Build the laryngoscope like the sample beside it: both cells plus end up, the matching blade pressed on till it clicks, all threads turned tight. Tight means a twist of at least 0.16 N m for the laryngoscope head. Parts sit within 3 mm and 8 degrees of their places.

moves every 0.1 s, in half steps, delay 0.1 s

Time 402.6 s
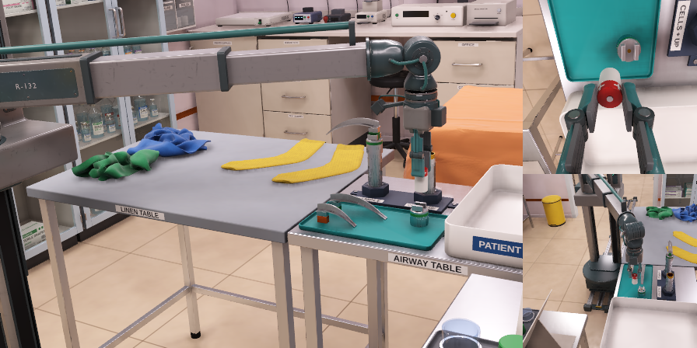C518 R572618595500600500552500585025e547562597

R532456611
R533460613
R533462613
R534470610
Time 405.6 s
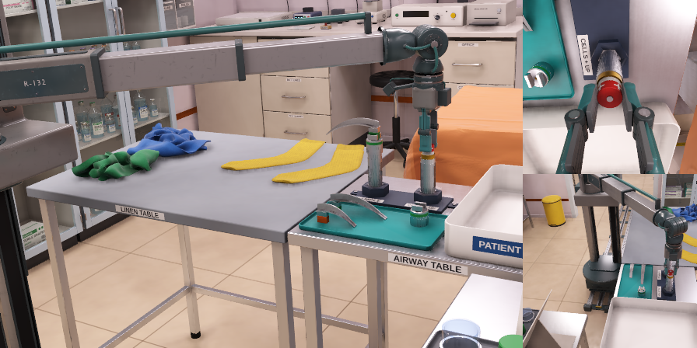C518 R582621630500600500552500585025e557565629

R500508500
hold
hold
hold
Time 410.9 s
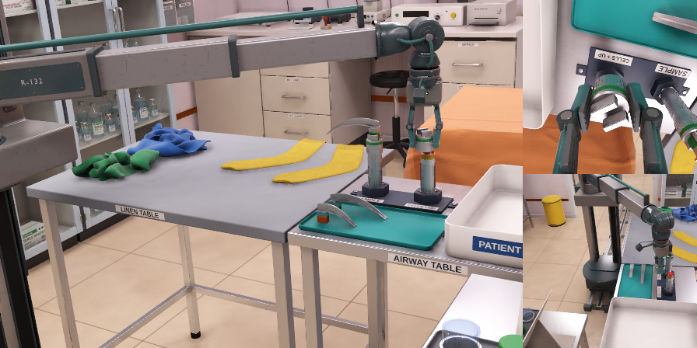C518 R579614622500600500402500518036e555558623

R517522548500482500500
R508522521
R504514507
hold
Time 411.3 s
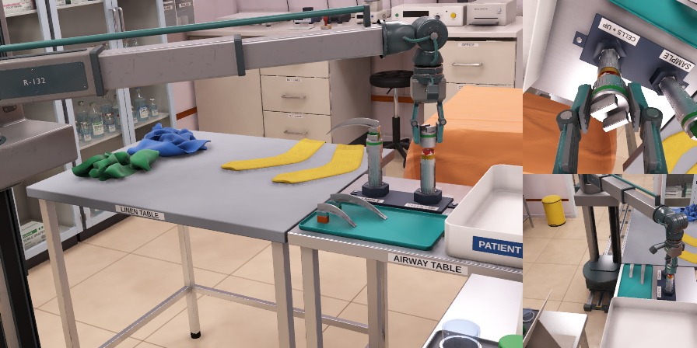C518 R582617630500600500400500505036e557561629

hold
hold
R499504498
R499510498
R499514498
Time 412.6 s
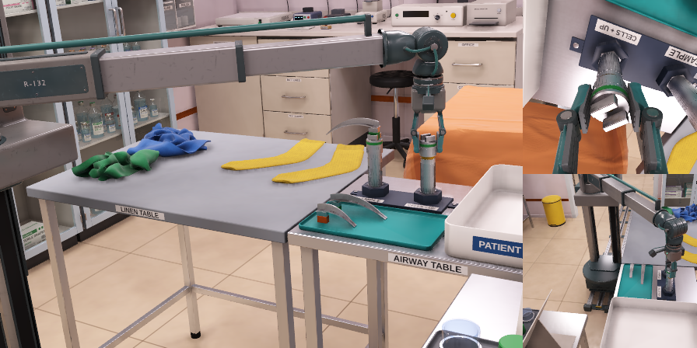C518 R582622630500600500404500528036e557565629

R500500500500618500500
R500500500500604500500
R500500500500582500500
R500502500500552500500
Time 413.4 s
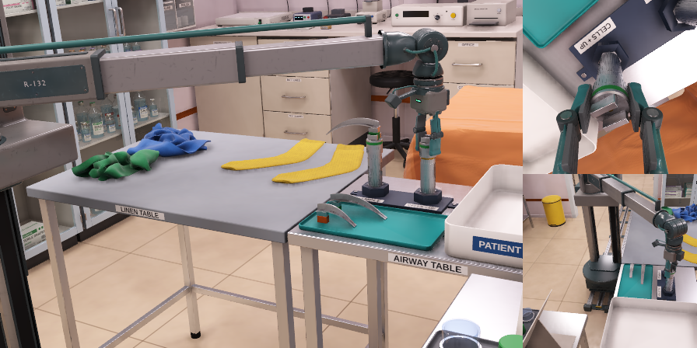C518 R582622630500600500456500590036e557566629

R502502499500530500500
R502502499500560500500
R502502499500594500500
R500502500500614500500
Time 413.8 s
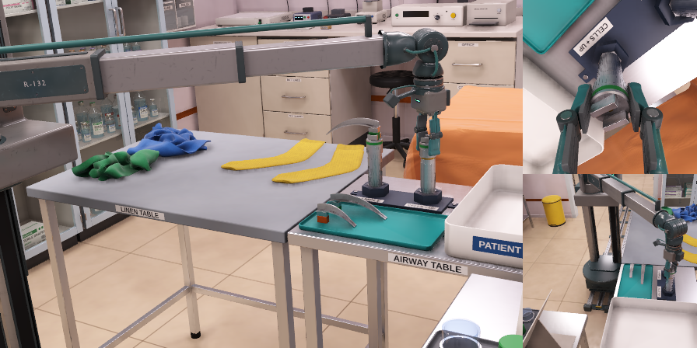C518 R582622630500600500476500597036e557566628

R500504500499628498500
R500504500499632498500
R500504500500634500500
R502504499500632500500
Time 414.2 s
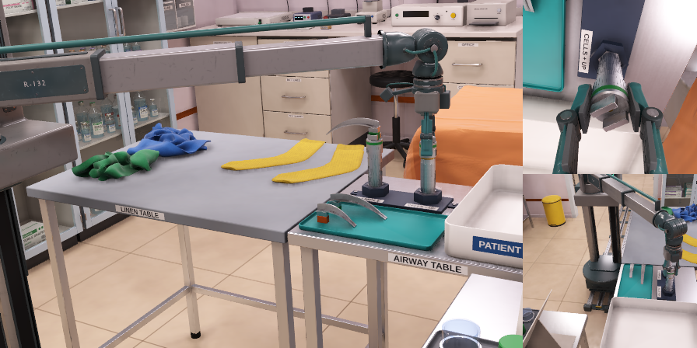C518 R582622630500600500549500587036e557566629

R502504499500632500500
R500504500500632500500
R500504500500634500500
R500504500500634500500
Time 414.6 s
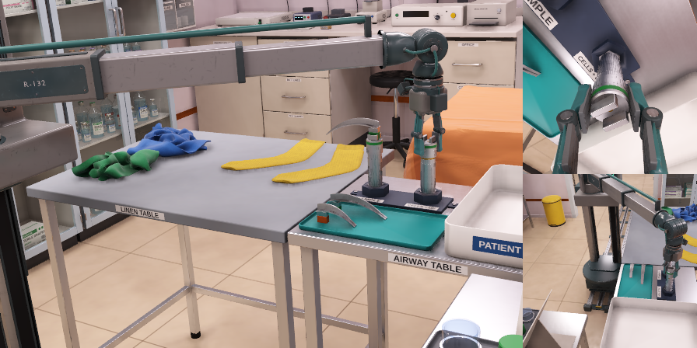C518 R582622630500600500596500527036e557566629

R500504500500634500500
R500504500500634500500
R500504500500632500500
R500504500500628500500
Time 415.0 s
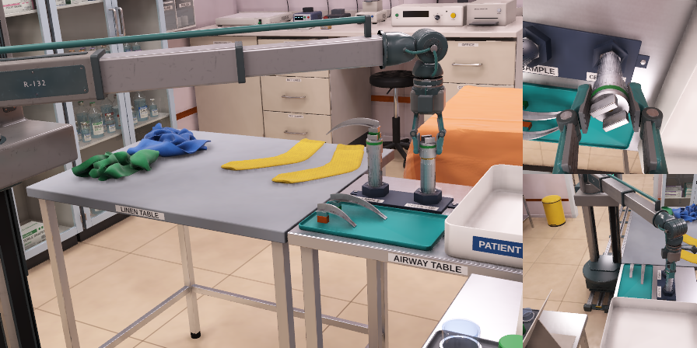C518 R582622630500600500586500449036e557566629

R500504500500608500500
R500504500500584500517
R500504500500552500500
R500502500500522500500
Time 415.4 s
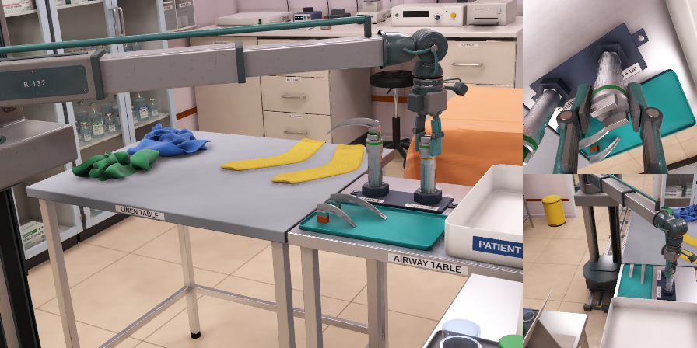C518 R582623630500600500541500409041e557566629

R500500500500482500500
R500498500500444500500
R500500500500406500500
R500500500500382500500
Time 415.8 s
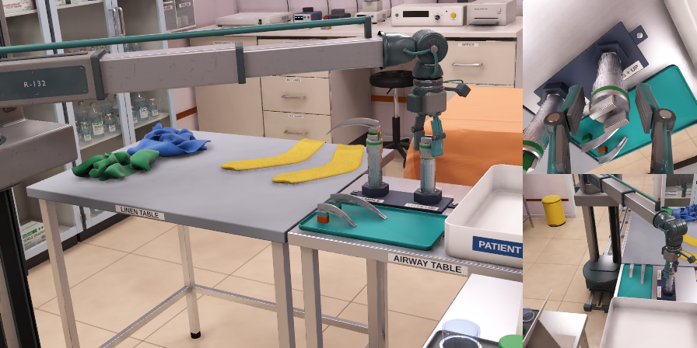C518 R582623630500600500553500415053e557566629

R500500500500368500500
R500500500500364500500
R500500500500364500500
R500500500500364500500
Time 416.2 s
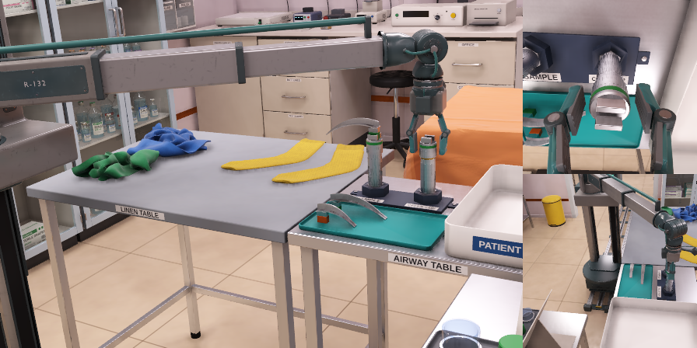C518 R582623630500600500597500476053e557566629

R500500500500364500500
R500500500500364500500
R500500500500364500500
R500500500500364500500
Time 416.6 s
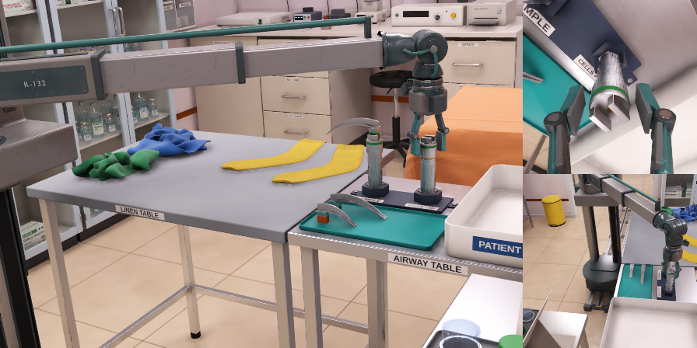C518 R582623630500600500584500554053e557566629

R500500500500362500500
R500500500500362500500
R500500500500364500500
R500500500500364500500
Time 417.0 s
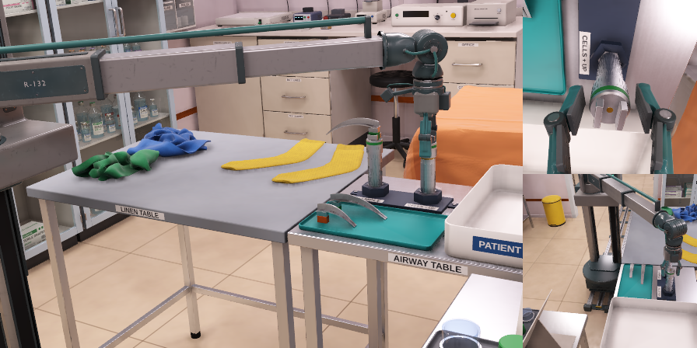C518 R582623630500600500517500598053e557566628

R500500500500364500500
R500500500500364500500
R500500500500364500500
R500500500500364500500
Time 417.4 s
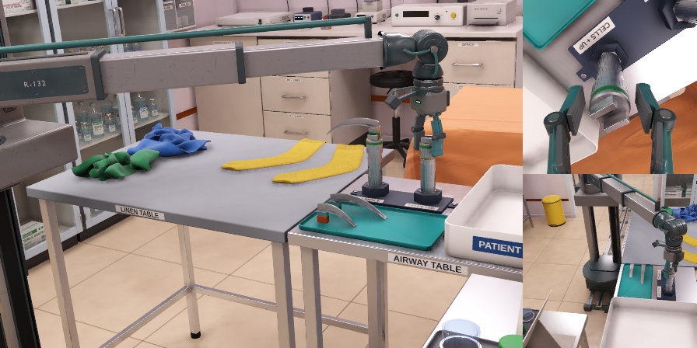C518 R582623630500600500440500580053e557566628

R500500500499362498500
R500500500499362498500
R500500500500364500500
R500500500500364500500
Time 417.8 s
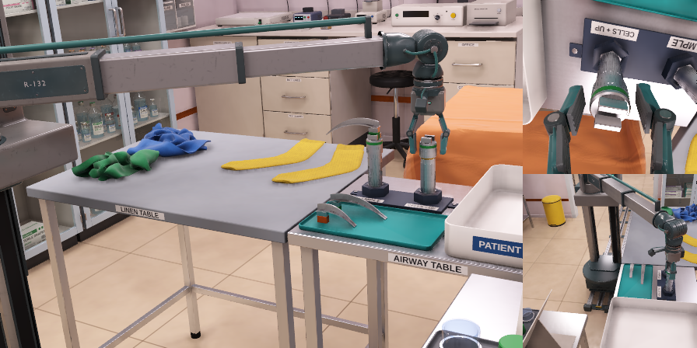C518 R582623630500600500401500511053e557566628

R500500500500364500500
R500500500500368500500
R500500500500388500500
R500500500500414500473
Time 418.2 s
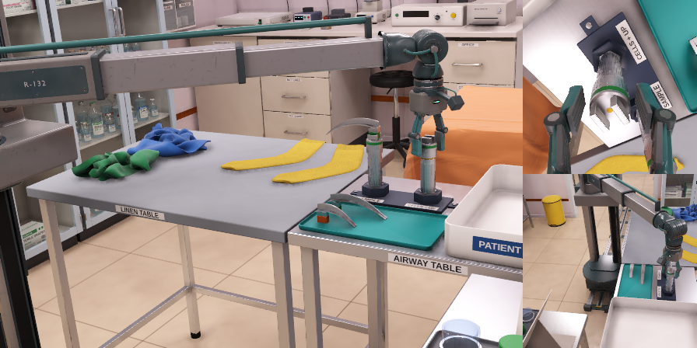C518 R582623630500600500423500436053e557566629

R500500500500448500500
R500500500500472500500
hold
hold
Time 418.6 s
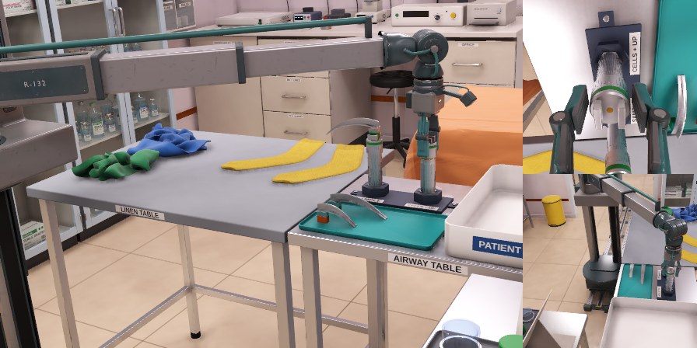C518 R582623630500600500447500415037e557566629

hold
hold
hold
R500500500500530500500
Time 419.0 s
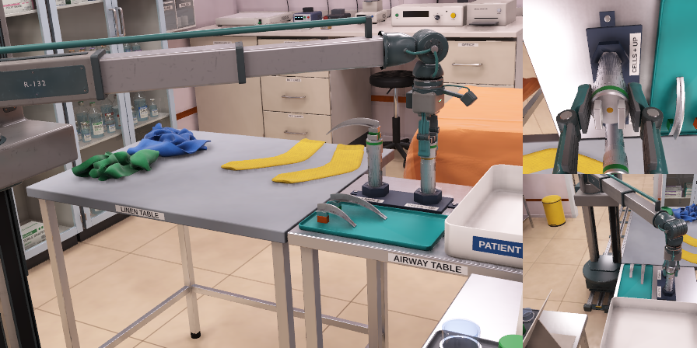C518 R582623630500600500447500415037e557566629

R500500500500562500500
R500500500500598500500
R500502500500618500500
R500502500500630500500
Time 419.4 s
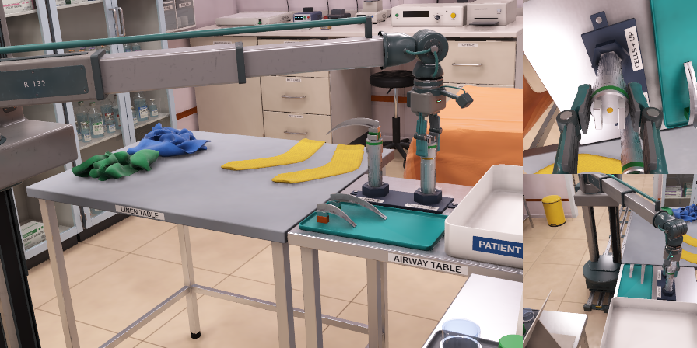C518 R582623630500600500419500441037e557566628

R500502500500634500500
R500502500500636500500
R500502500500636500500
R500502500500638500500
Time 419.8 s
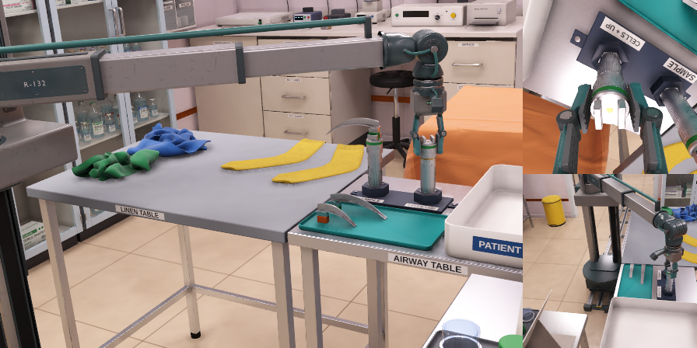C518 R582623630500600500401500517037e557566628

R500502500500638500500
R500502500500638500500
R500502500500632500500
R500500500500606500500
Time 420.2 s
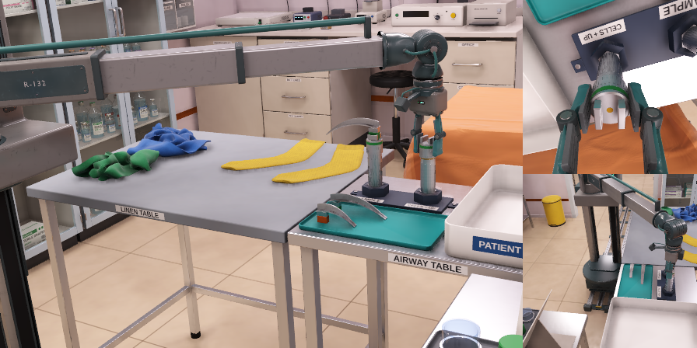C518 R582623630500600500446500584037e557566629

R500500500500576500500
R500500500500556500500
R500500500500548500500
R500500500500546500500
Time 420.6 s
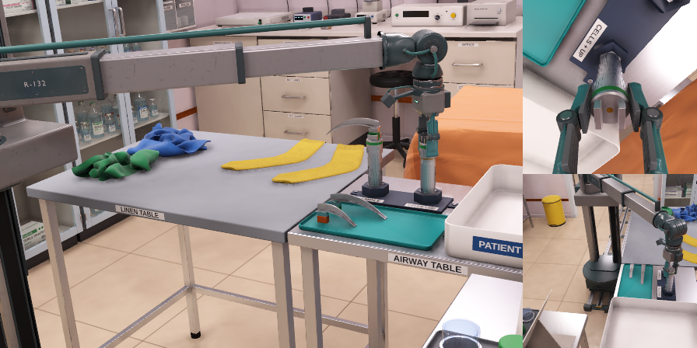C518 R582623630500600500490500599037e557566629

R500500500500550500500
R500500500500574500500
R500500500500604500500
R500500500500626500500
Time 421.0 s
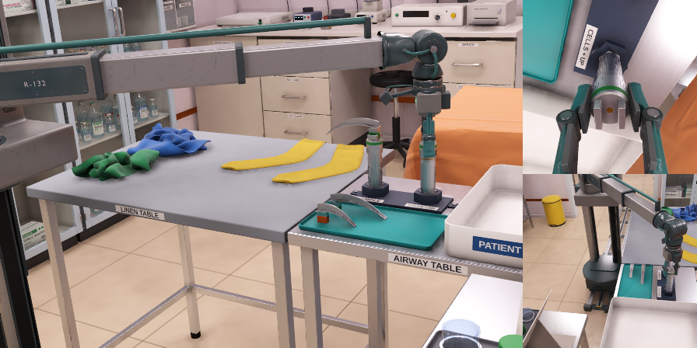C518 R582623630500600500526500597037e557566629

R500500500500634500500
R500500500500636500500
R500500500500636500500
R500500500500636500500
